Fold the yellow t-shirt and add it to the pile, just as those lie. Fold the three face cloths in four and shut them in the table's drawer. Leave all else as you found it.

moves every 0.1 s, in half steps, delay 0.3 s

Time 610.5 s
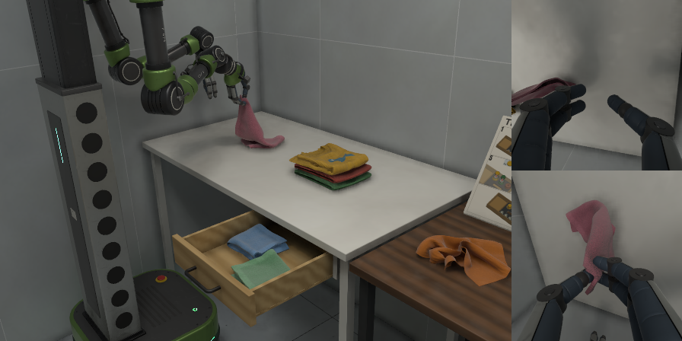C523 R479627725519594529434534433000t500495645i512504646m488505647e426594617 L444631771518595475467530590028t500523646i512478647m488479647e374591716

R469566439499500502500
R469566439
R468566441496500502500
R468562441
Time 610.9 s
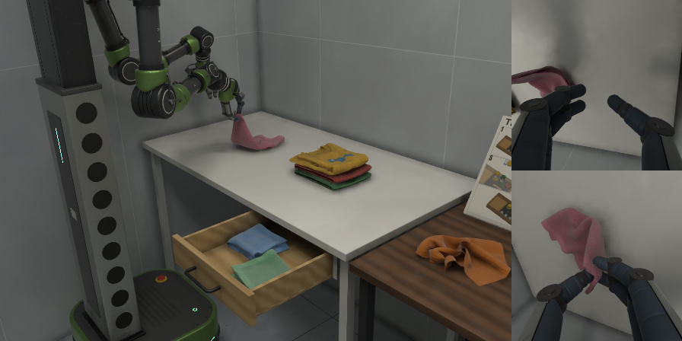C523 R473641713518594529433533433000t500495645i512504646m488505647e422593605 L444631771518595475467530590028t500523646i512478647m488479647e374591716

R467558443499502502500
R468552444499504502500
R470546448499504502500
R473540453499504502500
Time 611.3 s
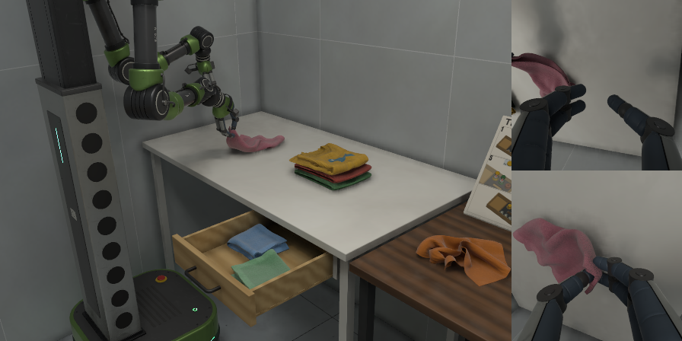C523 R467653702517595527433532433000t500495645i512504646m488505647e419591595 L444631771518595475467530590028t500523646i512478647m488479647e374591716

R475534457499504502500
R479530463
R481526467499502502500
R484522472
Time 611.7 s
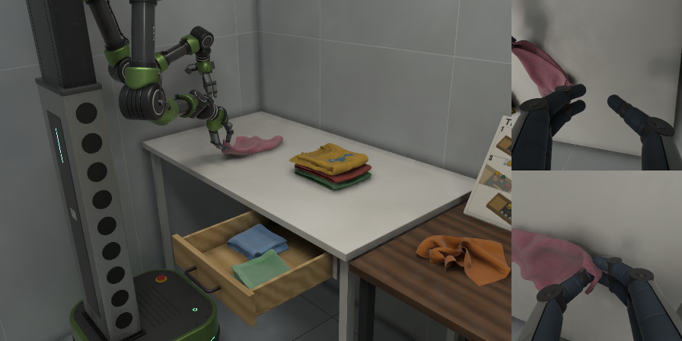C523 R462662693517595526431530435000t500495645i512504646m488505647e418589588 L444631771518595475467530590028t500523646i512478647m488479647e374591716

R486516479500502500500
hold
R495504493
hold
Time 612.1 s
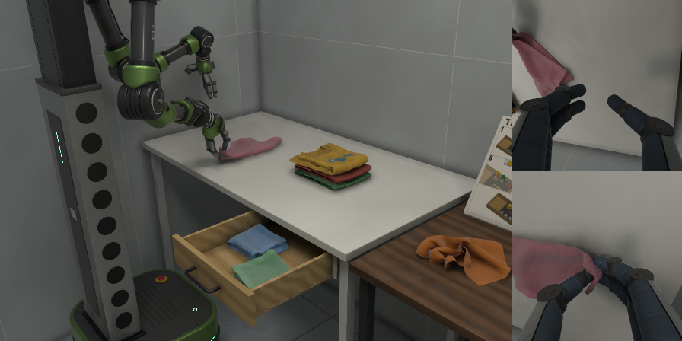C523 R459666687517595525430530435000t500495645i512504646m488505647e418587584 L444631771518595475467530590028t500523646i512478647m488479647e374591716

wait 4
R499498502
hold
hold
hold
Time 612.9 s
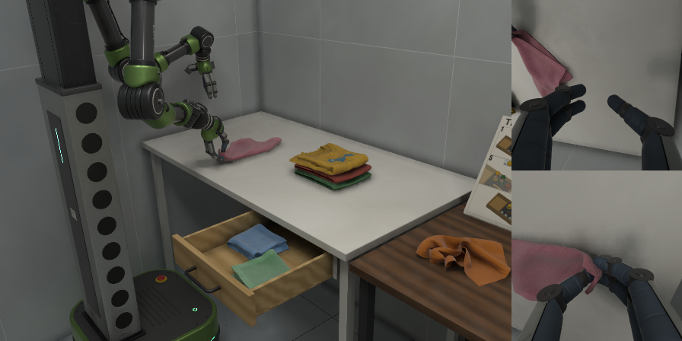C523 R458667686517595525429530436000t500495645i512504646m488505647e419587583 L444631771518595475467530590028t500523646i512478647m488479647e374591716

R495500503499506502500
R491500505499510504500
R487498510497516507500
R484498513497522510500
R479498519496528512500
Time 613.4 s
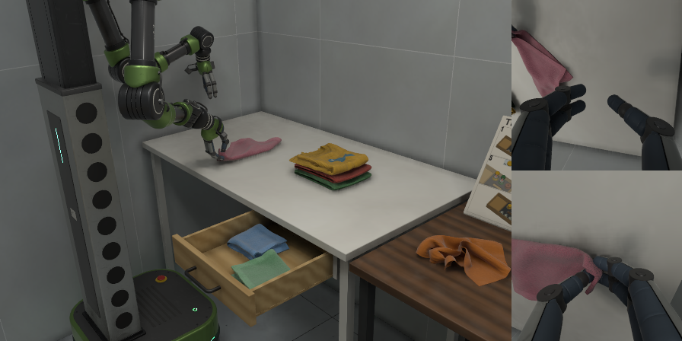C523 R458667687517595525429529437000t500495645i512504646m488505647e419587583 L444631771518595475467530590028t500523646i512478647m488479647e374591716

R476500524494534513500
R473500527495538516500
R472498529495540516500
R471500530493542518500
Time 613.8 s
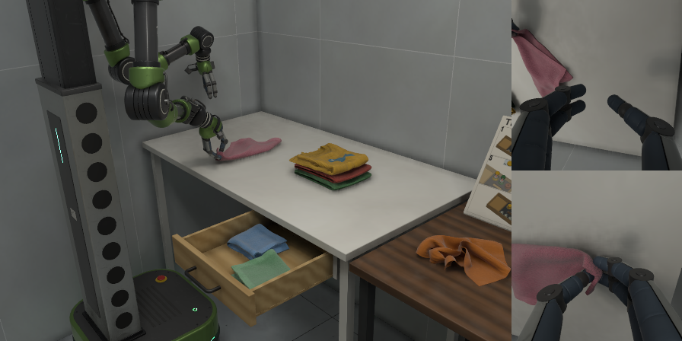C523 R456667689515597521419524446000t500495645i512504646m488504647e423589587 L444631771518595475467530590028t500523646i512478647m488479647e374591716

R469498532493542518500
R471498533493542518500
R472500532495542519500
R473500534498542519500
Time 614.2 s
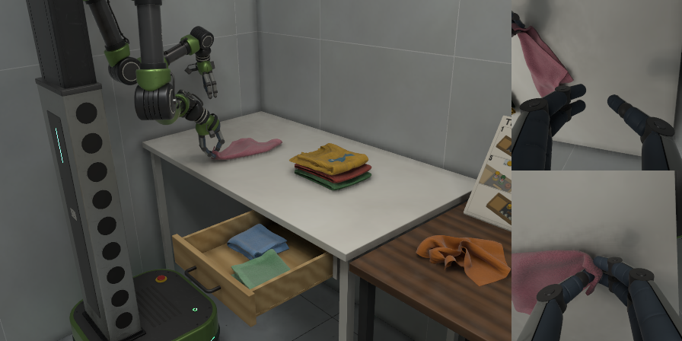C523 R451667693510598516408515464000t500495645i512504646m488504647e426591597 L444631771518595475467530590028t500523646i512478647m488479647e374591716

R473500534501542518500
R473500534503542518500
R473500534503542518500
R473500534503542518500
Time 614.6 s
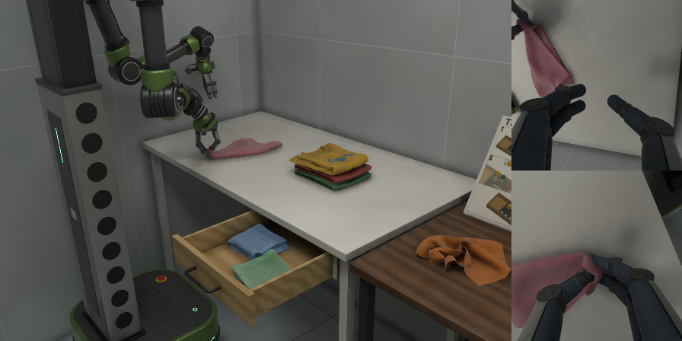C523 R445668700501599511400502493000t500495645i512504646m488504647e426593609 L444631771518595475467530590028t500523646i512478647m488479647e374591716

R473500534503542518500
R475502534505542517500
R477502532503538515500
R479502529503534512500
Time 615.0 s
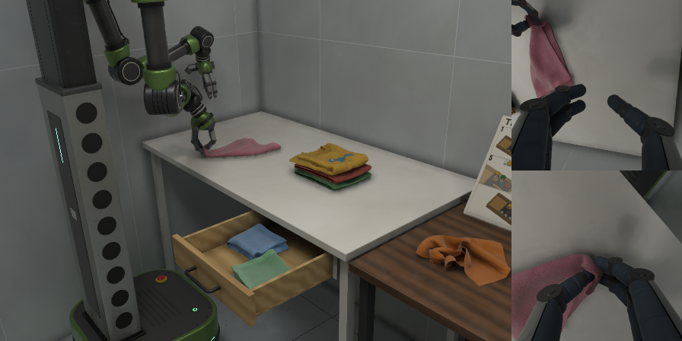C523 R440668707493599514402490519000t500495645i512505646m488504647e426594618 L444631771518595475467530590028t500523646i512478647m488479647e374591716

R480500525503528512500
R485500519502522510500
R489500514502516507500
R494500508502510504500
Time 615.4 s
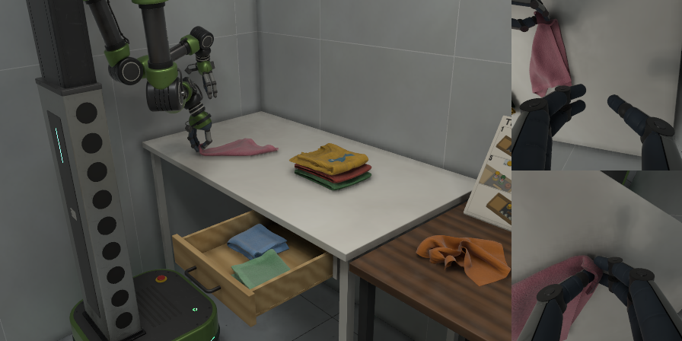C523 R436668713487597518411481542000t500495645i512505646m488504647e426593626 L444631771518595475467530590028t500523646i512478647m488479647e374591716

hold
hold
hold
hold
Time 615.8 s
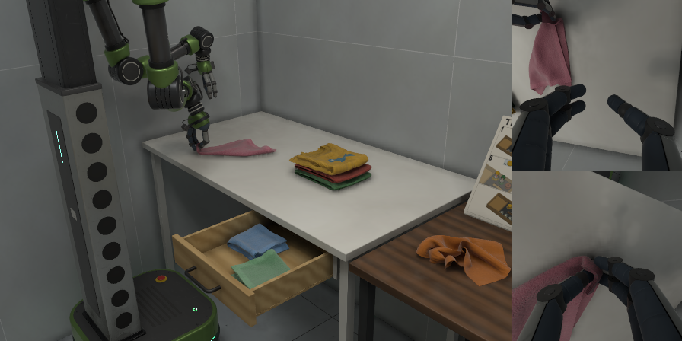C523 R434668717485597521418476551000t500495645i512505646m488504647e427593629 L444631771518595475467530590028t500523646i512478647m488479647e374591716

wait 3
R498498499t500523486
R497498500t500516490i500488493m500486492
R496496502t500505497i500496498m500496497
R493496502t500489500i500511500m500511499
R493496502t500495501i500505501m500505500
R493496502t500486501i500513500m500513500
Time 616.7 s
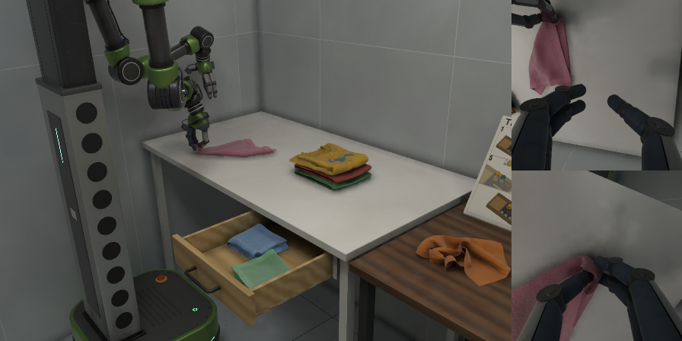C523 R433668717485596522418475552000t500495645i512505646m488504647e427593629 L444631771518595475467530590028t500523646i512478647m488479647e374591716

R493496502t500494500i500505500m500506500
R493494502t500489500i500510500m500511500
R493492502
R494482501t500495500
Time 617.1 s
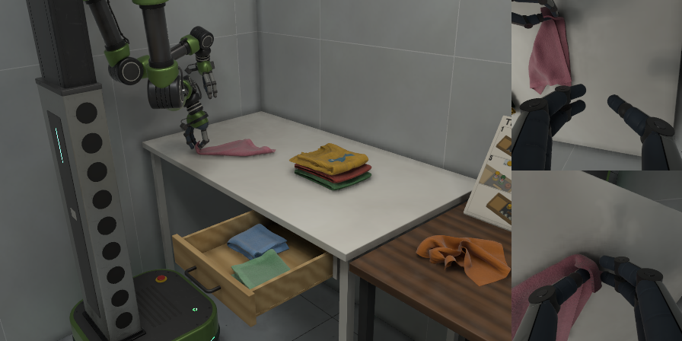C523 R432668717485596521418476552012t500485646i512514646m488514646e426593630 L444631771518595475467530590028t500523646i512478647m488479647e374591716

R497472500m500502500
R498460496
R498454493 L500498497
R499456489 L506502492502502501500
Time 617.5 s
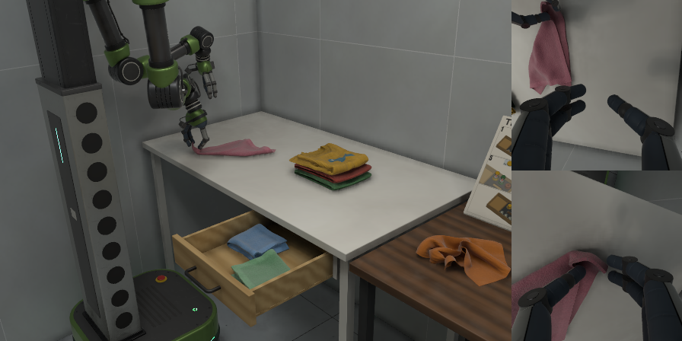C523 R431666718485596522418475552027t500477645i512521647m488521646e426593630 L444631771518595475467530590028t500523646i512478647m488479647e374591716

R501460486 L516504487502504501500i500501500
R515468484498494499500 L526510480504506501500
R534472483497488498500 L536514475506508502500t500498500m500501500
R557470479495480493500 L545518467507510503500t500499500i500501500
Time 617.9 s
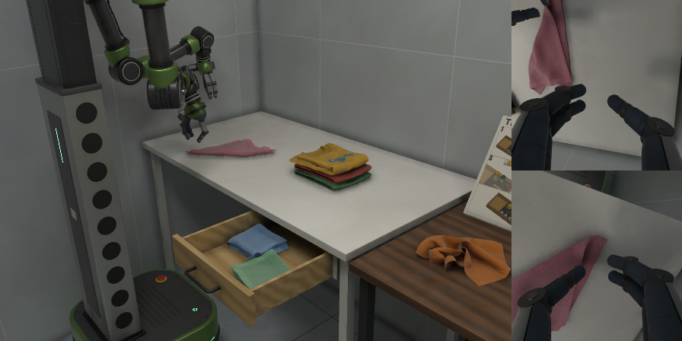C523 R431658717485596522418476552028t500477645i512522647m488522646e426593628 L445632770517595475468529590028t500523646i512478647m488479647e374591716

R578464476495474491500 L551522462509512505500
R594464473493468489500 L554526458510514503500t500499500i500502500m500502500
R604466473494466488500 L553528456510514503500i500501500m500501500
R608472477493464487500 L551530456510514503500t500495499i500504499m500503499
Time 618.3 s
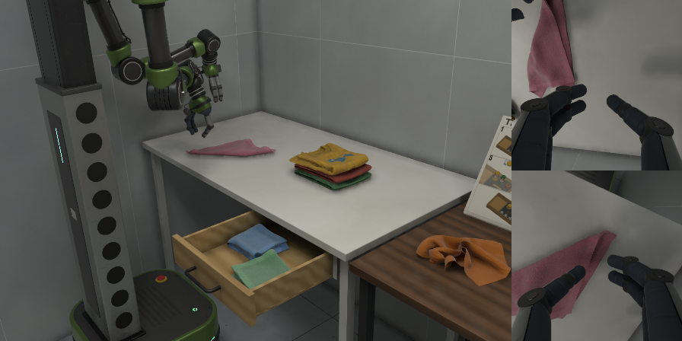C523 R438652714485597518413478545028t500477645i512522647m488522646e427593626 L452635766514596478472525593026t500522646i512479647m488479647e376591716

R607478481493464487500 L548532456509514505500t500499500i500501500m500501500
R608488484494462488500 L546534455509514505500t500496499i500504499m500504499
R608494487496460492500i500499500 L542534454507512503500t500499500i500501500m500501500
R610500491498458493500 L540536453507508503500t500497499i500502499m500502499
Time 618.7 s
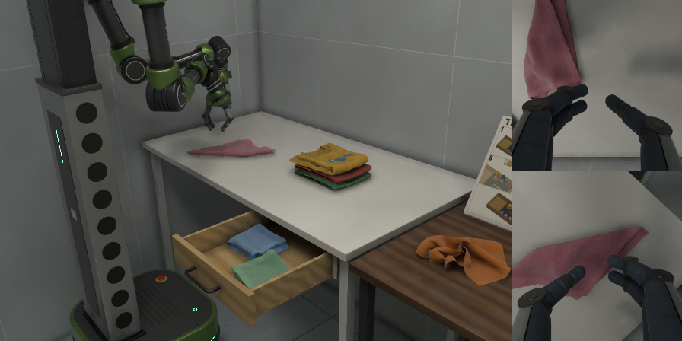C523 R457647709489599511404486526028t500477645i512522647m488522646e428593623 L461640758510598483480519596021t500519645i512481647m488481646e381590714

R612504495499458494500 L539538454506506502500t500501500i500499500m500499500
R613510496499458494500 L539540454507506501500t500498500i500502500m500502500
R612514500499458494500 L536540455507506501500t500500501i500501501m500501501
R610518503501460496500t500501500m500499500 L532538459t500497499i500502499m500502499
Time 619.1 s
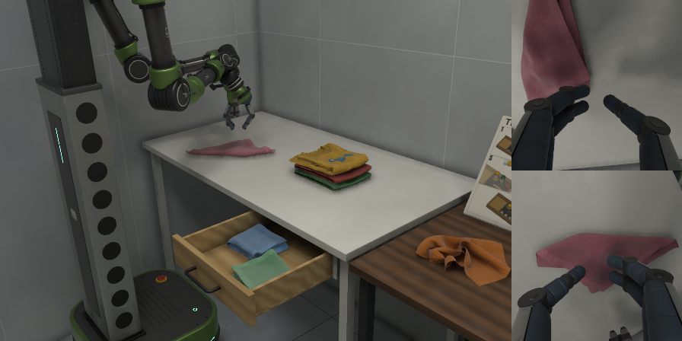C523 R478646707491599506400491501027t500477645i512521647m488522646e430593625 L469647750506599487486513598017t500517645i512483646m488483646e386589713

R602520507501462496500 L525534466504504501500t500501500i500500501m500500501
R582520507501470496500 L520526472
R562516506501478496500 L513520480502502501500i500499501m500499501
R533510503500488497500 L507510488
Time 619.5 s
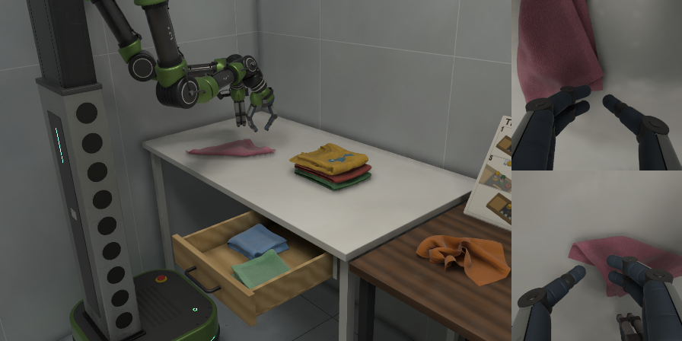C523 R498649708491600504403492475027t500477645i512521647m488522646e435592630 L476655743504599491489509599014t500516645i512485646m488484646e391587711

hold
hold
R498498499
hold
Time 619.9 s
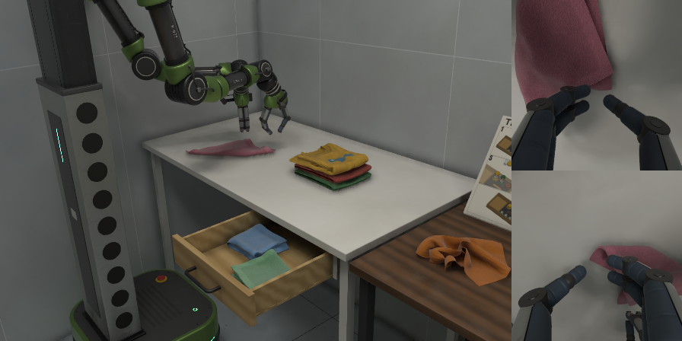C523 R509652709492600502407494463026t500478645i512521647m488521646e441591634 L479658739504600492490508599017t500517645i512484647m488484647e395586710

R498498499
hold
L499498502
hold
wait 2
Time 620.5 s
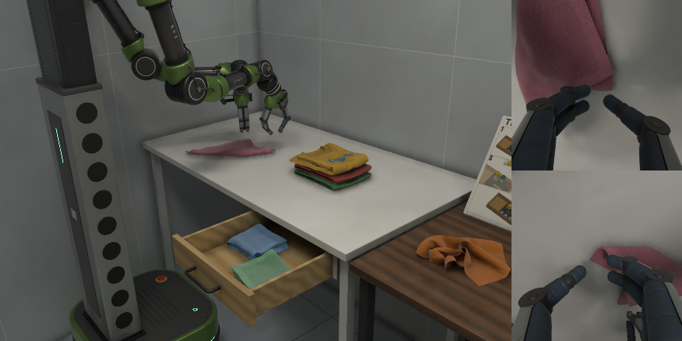C523 R509652709493600502407494463026t500478645i512521647m488521646e441591635 L479658739504600492490508599017t500517645i512484647m488484647e395586710

L498500499500504500500
L497500498499510502500i500501499m500501499
L498504496497516500500t500500501m500501500
L498508496496522502500
L498514496496524502500t500499500
L498518496495526503500
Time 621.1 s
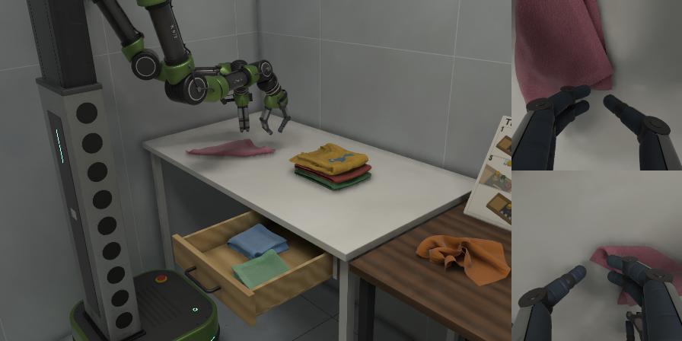C523 R509652709493600502407494463026t500478645i512521647m488521646e441591634 L479658740503600492493509599016t500517645i512484647m488484647e395586710

L498524496493526502500
L500528497493526502500
L497532498493524502500
L498536499494522501500
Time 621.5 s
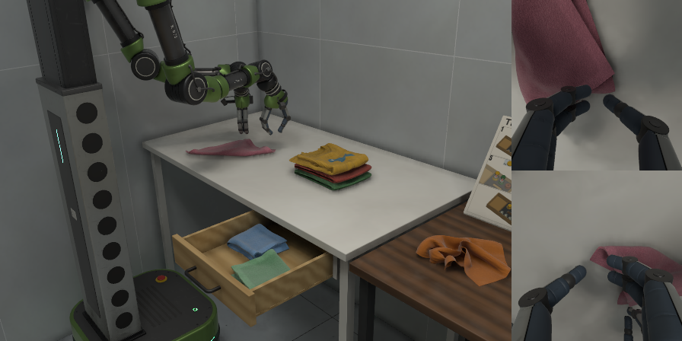C523 R509652709493600502407494463026t500478645i512521647m488521646e441591634 L478661739500599489507511599015t500517645i512485646m488484647e394586710

L498536499494514501500
L498534499
L497522498500500500500
L497510495504500498500t500502500i500498500m500498499
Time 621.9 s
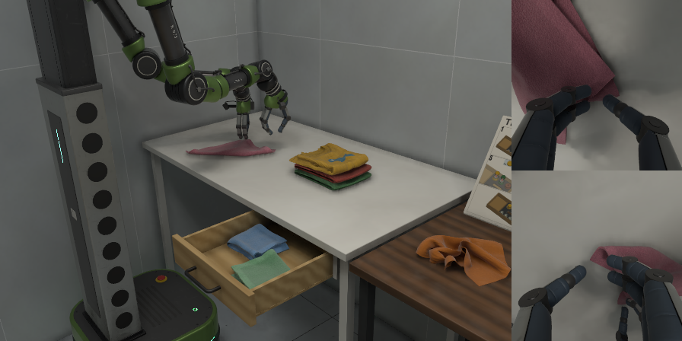C523 R509652709493600502407494463026t500478645i512521647m488521646e441591634 L479667738496599484522516596015t500516645i512485646m488484647e395585711

L495504491507500498500
L495504491507500498500t500506501i500494501m500495500
L495504491506500499500t500506501i500494501m500494501
L495502491506500499500t500508501i500492501m500492501
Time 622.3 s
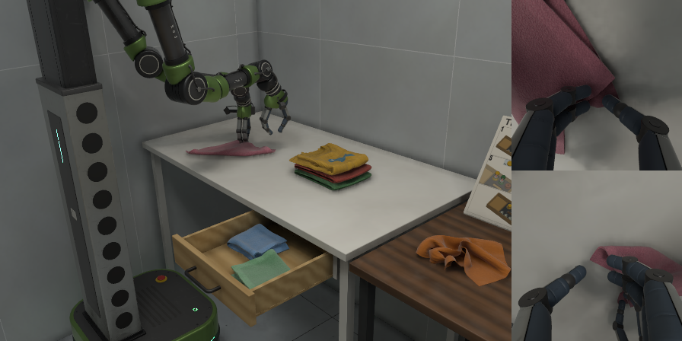C523 R509652709493600502407494463026t500478645i512521647m488521646e441591634 L479671738496599484525517596015t500516645i512485646m488484647e397584712

L495502491t500509501i500492501m500491501
L495504491503500500500t500510501i500492501m500491501
L495504491503500500500t500510501i500492501m500490501
L493504492503500500500t500511500i500491500m500490500
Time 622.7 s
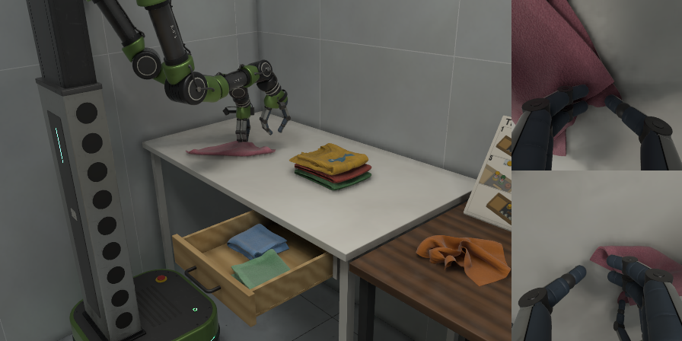C523 R509652709493600502407494463026t500478645i512521647m488521646e441591635 L478671737497599488525512596022t500520645i512480646m488481646e395585710

L492504491503500500500t500511500i500491500m500490500
L493504492503500500500t500513500i500490499m500490500
L495502491t500512501i500492500m500491501
L495502491503498500500t500513501i500491500m500490501
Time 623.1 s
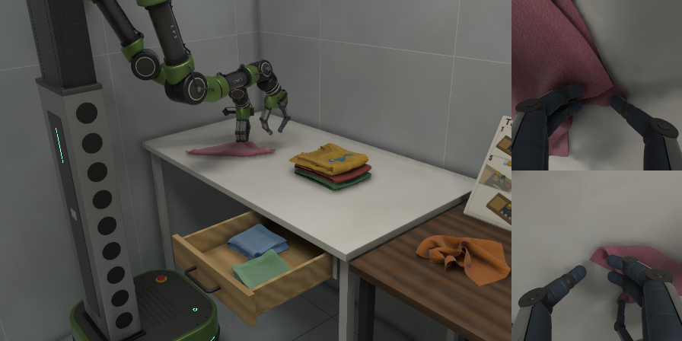C523 R509652709493600502407494463026t500478645i512521647m488521646e441591635 L478671736498599490525510596036t500526645i512473647m488473646e394586710

L493502492
L493502492503500500500t500507500
L493502492t500501500i500499500m500499500
L495502491t500498500i500502500m500501500
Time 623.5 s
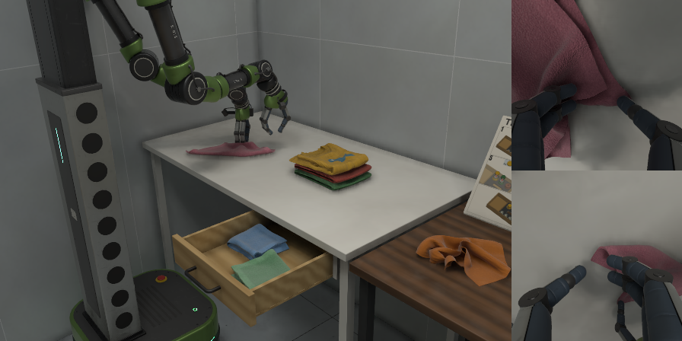C523 R509652709493600502407494463026t500478645i512521647m488521646e441591635 L478671734498600492525509596054t500536645i512466646m488466646e394586709

L495502491i500501500
L495502491503500500500t500502501i500497501m500496501
L495502491t500504501i500495501m500494501
L495502491i500495501
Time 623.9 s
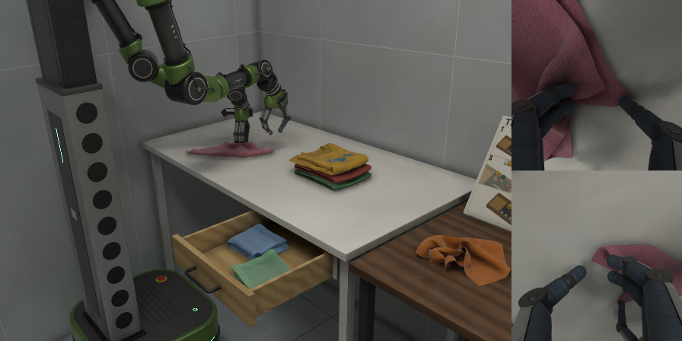C523 R509652709493600502407494463026t500478645i512521647m488521646e441591635 L477671733498600493525508596056t500538645i512465646m488466646e393587708

L495504491t500507500i500491501m500490501
L495504491t500505500i500493501m500491501
L493504492t500511499i500487500m500486500
L493504492503500500500t500508500i500491500m500489500
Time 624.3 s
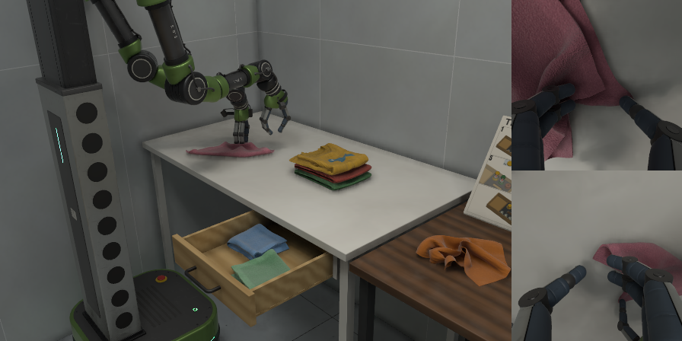C523 R509652709493600502407494463026t500478645i512521647m488521646e441591635 L477671732498600494525507597057t500538646i512464646m488465646e392587707

Lt500514499i500485499m500482499
Lt500515499i500486499m500482499
L495502496t500514499i500487499m500483499
Lt500502500m500490499
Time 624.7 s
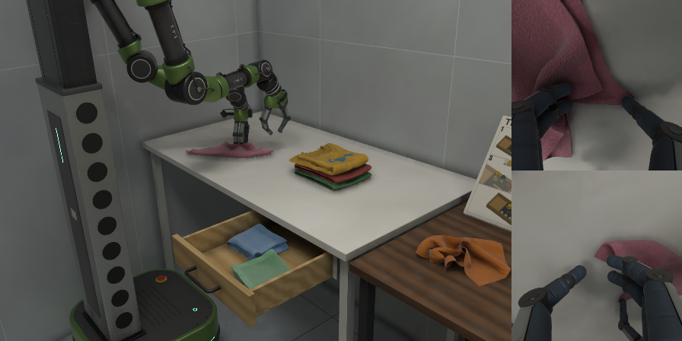C523 R509652709493600502407494463026t500478645i512521647m488521646e441591635 L477671731498600494525506597065t500541645i512458647m488461646e392587707

Lt500495501i500499500m500495500
Li500502501m500499501
Lt500495501i500504501m500502501
Li500506501m500504501
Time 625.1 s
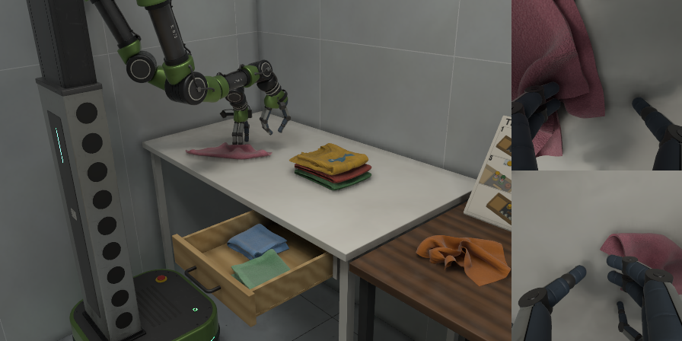C523 R509652709493600502407494463026t500478645i512521647m488521646e441591635 L477671730498600494525506597093t500555645i512445646m488445646e391587707

Lt500499500i500507501m500505501
Li500508501m500506501
Li500508501m500506501
Li500508501m500507501
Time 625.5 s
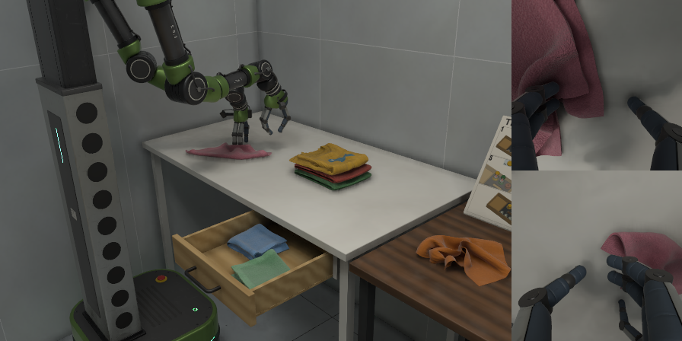C523 R509652709493600502407494463026t500478645i512521647m488521646e441591635 L477671730498600494525506597087t500549646i512446646m488445646e391587707

Li500507500m500506500
Li500506500m500506500
Li500505500
Lm500504500
hold
L497490500
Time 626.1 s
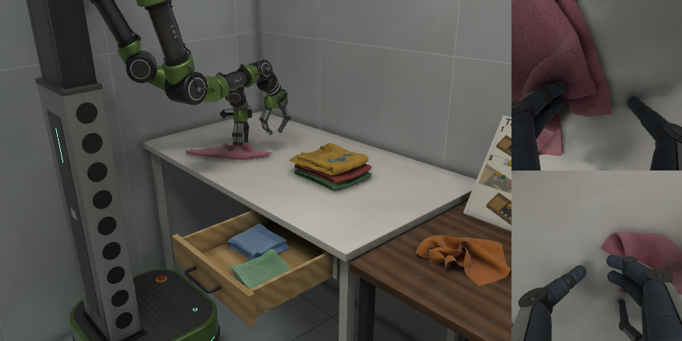C523 R509652709493600502407494463026t500478645i512521647m488521646e441591635 L477671730498600494525506597080t500549646i512453647m488452647e391587707

L497478500t500498500i500503500
L497472500501504498500t500496500m500503500
L497472500501510498500t500497500i500502500m500503500
L498476499498520499500t500498500i500502500
L501478498498526499500t500492500i500507500m500507500
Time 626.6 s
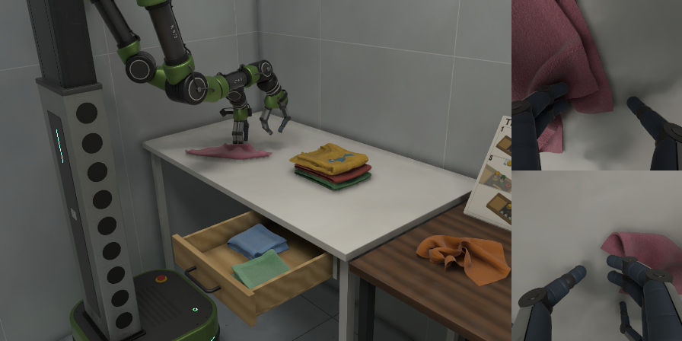C523 R509652709493600502407494463026t500478645i512521647m488521646e441591635 L477669730498600494525506597076t500548646i512456647m488455647e391587707

L503482500500532497500t500495500i500504500m500504500
L503486500500534497500t500498500i500502500m500502500
L503490500498534496500t500490498i500508499m500509499
L504492501498534496500t500495500i500505500m500505500
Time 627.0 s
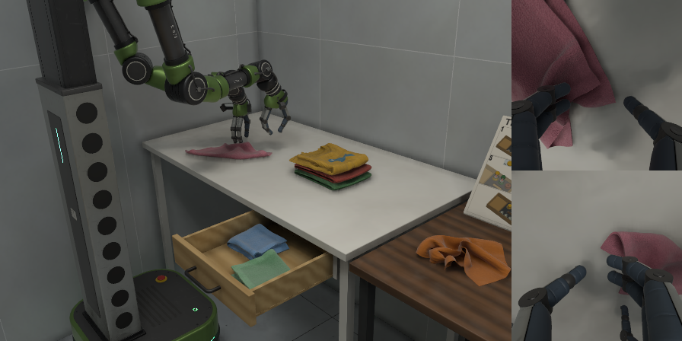C523 R509652709493600502407494463026t500478645i512521647m488521646e441591634 L477665730498600494537506593066t500542646i512460647m488460646e388588707

L503494500498534499500t500495500i500505500m500505500
L504498498498534499500t500496500i500503500m500503500
L504498498498534499500t500498500m500502500
L504500498498536499500t500496500i500503500m500503500
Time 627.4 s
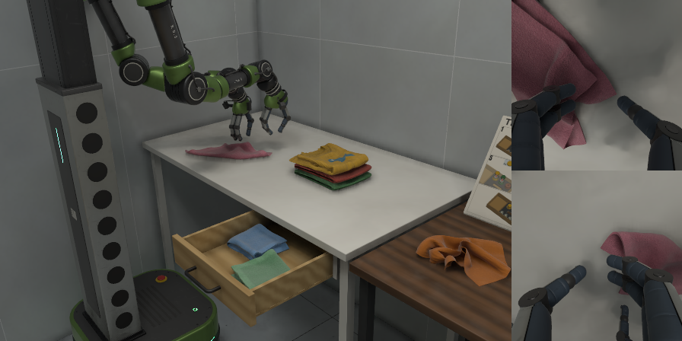C523 R509652709493600502407494463026t500478645i512521647m488521646e441591635 L478663730499600494554506584053t500535645i512465646m488466646e384589707

L504500498498536499500t500489498i500509499m500509499
L502500497500534497500t500496500i500505500m500504500
L502500497500534497500t500496500i500505500m500504500
L502500497498532499500t500498501i500504500m500504500
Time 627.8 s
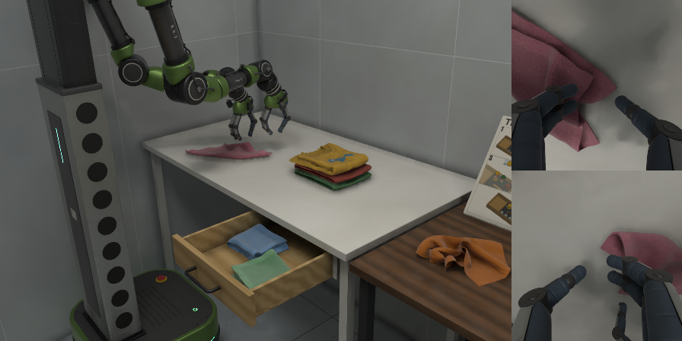C523 R509652709493600502407494463026t500478645i512521647m488521646e441591635 L479663730498600493572506570048t500533645i512468647m488468646e383590707

L504500498498530499500t500497501i500504501m500504501
L504502498498524499500t500496500i500504500m500504500
L501502498498520499500t500496500i500504500m500504500
L501502498500514500500t500495499i500504499m500504499
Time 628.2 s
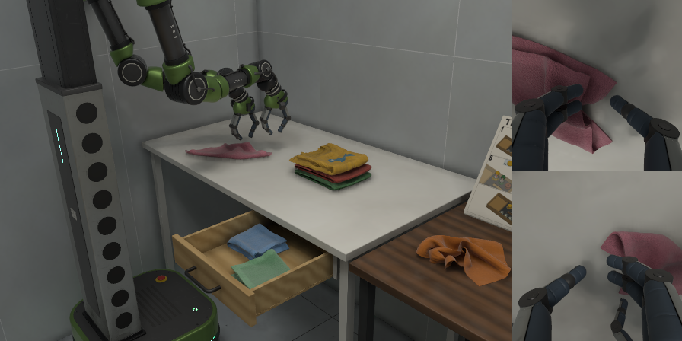C523 R509652709493600502407494463026t500478645i512521647m488521646e441591635 L479663730497600493585506552035t500526645i512474646m488474646e382590708

L500500500500510500500t500489497i500509498m500509498
Lt500499500i500501500m500501500
L498498499t500495498i500505499m500504499
Lt500505502i500497501m500497501
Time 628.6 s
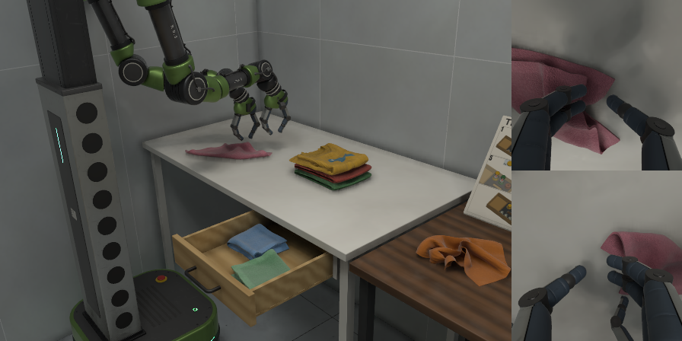C523 R509652709493600502407494463026t500478645i512521647m488521646e441591635 L480664729496600493592506540024t500520645i512480646m488479646e383590708

Lm500498501
hold
hold
L499504502
L499512504
